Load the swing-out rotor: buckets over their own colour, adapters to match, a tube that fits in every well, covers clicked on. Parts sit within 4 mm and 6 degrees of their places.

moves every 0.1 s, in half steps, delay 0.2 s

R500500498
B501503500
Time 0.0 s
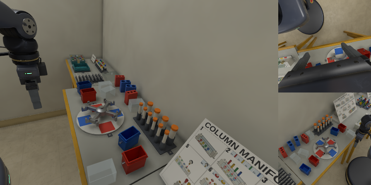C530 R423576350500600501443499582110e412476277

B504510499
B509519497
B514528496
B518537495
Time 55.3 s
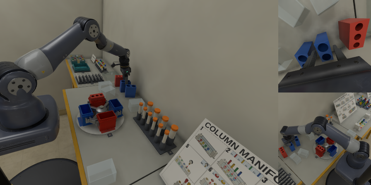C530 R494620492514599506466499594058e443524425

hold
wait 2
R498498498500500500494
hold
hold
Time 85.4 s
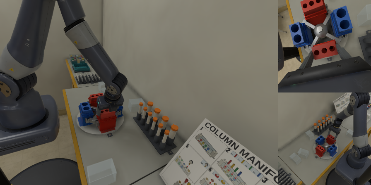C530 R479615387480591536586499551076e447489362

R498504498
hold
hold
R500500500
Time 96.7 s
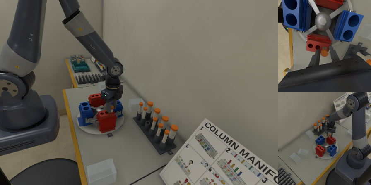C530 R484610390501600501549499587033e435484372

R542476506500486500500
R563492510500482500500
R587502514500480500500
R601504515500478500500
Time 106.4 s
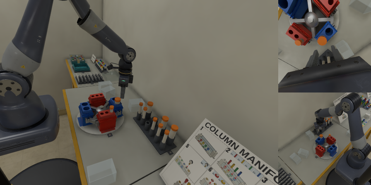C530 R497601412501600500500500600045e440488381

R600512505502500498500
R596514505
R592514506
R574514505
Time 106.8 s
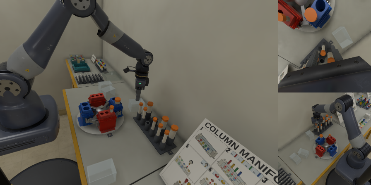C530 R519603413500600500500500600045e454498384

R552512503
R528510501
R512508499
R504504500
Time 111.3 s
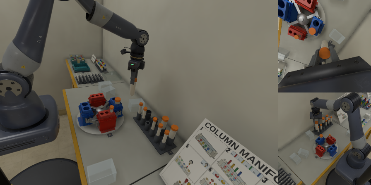C530 R501580418501600500532499595033e432484378

R437502504500520500500
R462512501500518502500
R480532500500510502500
R494546499
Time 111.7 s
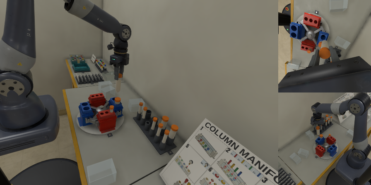C530 R485579420501600500547499588033e423481376

R500542498
R500524498
hold
hold
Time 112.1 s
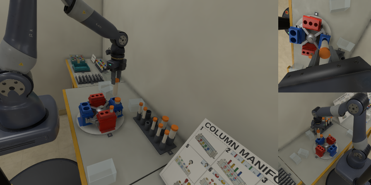C530 R483587420500600500549500587033e426482378

hold
R502502498
R502508498
R500510500
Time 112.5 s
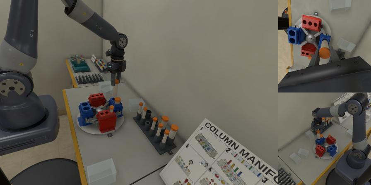C530 R483589420501600500549500587033e427482378

R500512500500500498500
R500522498
R498534498
R498554498
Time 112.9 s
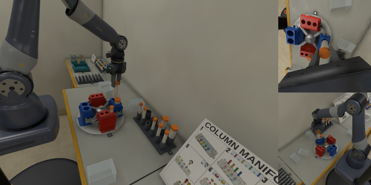C530 R483591420501600500549499587033e427483379

R500568498
R500568498
R498558498
R498540498
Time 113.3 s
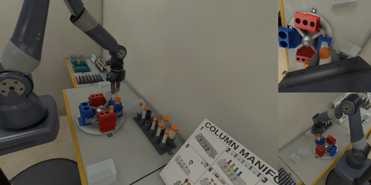C530 R484605420501600500549500587033e435487384

R498524498
R498512498
R500506498
hold
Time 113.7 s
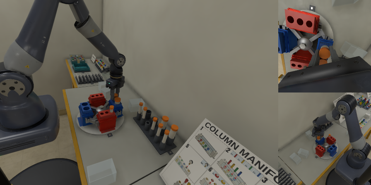C530 R483612420501600500549499587033e438490387

hold
R500500498500500500512
hold
hold
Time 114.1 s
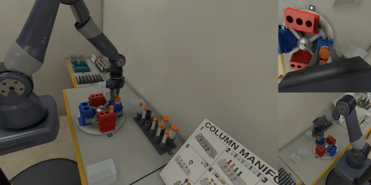C530 R483613420501600500549499587039e438490387

R498498500
hold
hold
hold
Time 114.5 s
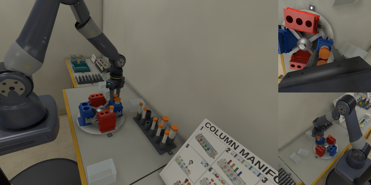C530 R483613420501600500549500587045e438490387

R500474498
R500450498
R504448496502496500500
R512460495502492500500
R527476492500486500500
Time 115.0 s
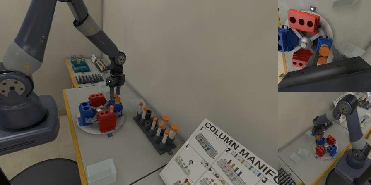C530 R483607420501600500549499587045e436488385

R543488488500482500488
R568498480500476500500
R587500476500470500500
R597504473500468500500
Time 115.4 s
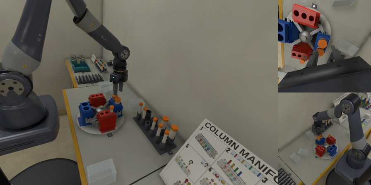C530 R491602418501600501539499592040e438488383

R599508473500468500500
R589510474500472500500
R576510479500474500500
R554510485500478500500
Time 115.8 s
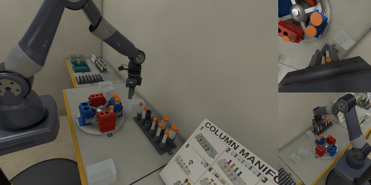C530 R509602413501600501518499598033e448494382

R529508491500484498500
R512506495500490498500
R506506497500494500500
hold
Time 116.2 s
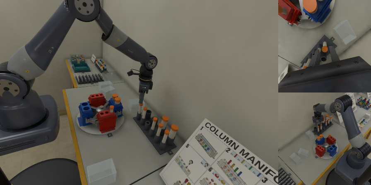C530 R522605410501600501501499600033e456500382

hold
hold
R498512500502500498500
R498524500
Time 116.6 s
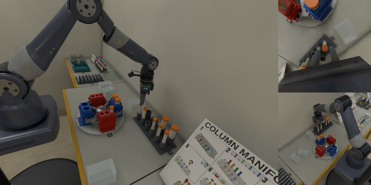C530 R523606409500600501499499600033e457501382

R498532498
R498530498
R498524498
R498512500
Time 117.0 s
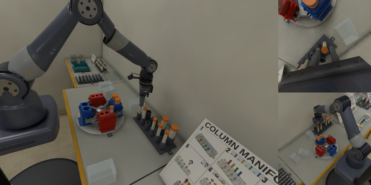C530 R523611409501600501499499600033e459503383

R498504500
hold
R498500498500500500482
hold
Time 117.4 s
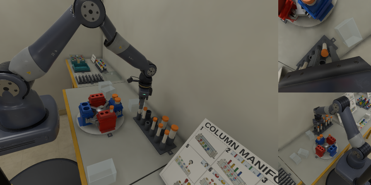C530 R523614410501600501499499600033e460504383

hold
hold
hold
hold
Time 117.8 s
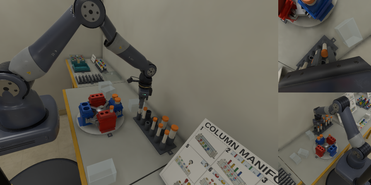C530 R523614409501600501499499600021e460504383

R500498498500500500494
hold
hold
R498498500
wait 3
R498470498
R498440498
R498412498
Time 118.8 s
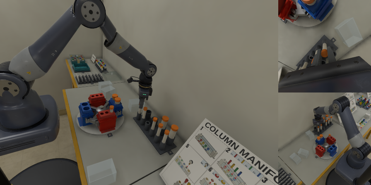C530 R523612410501600501499499600020e459503383

R500402498
R500408500
R496420500500498500500
R480446504500492500500
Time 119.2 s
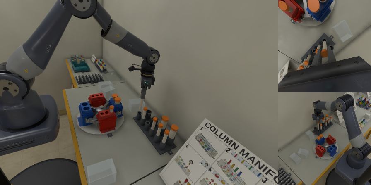C530 R523595409501600501499499600020e454497381

R461468510500484500500
R434480518500480500500
R414482522500480500500
R401482525500480500500
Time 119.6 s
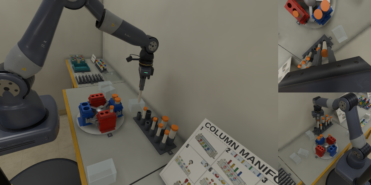C530 R515584412501600501489499599020e444490379

R397482527500480500500
R395484527500480502500
R397486527500480502500
R399488527500478502500
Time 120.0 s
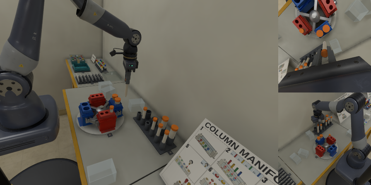C530 R493581418501600501475499597020e429483377

R399488527500478500500
R403492525500480500500
R414496522500482502500
R436504516502482502500
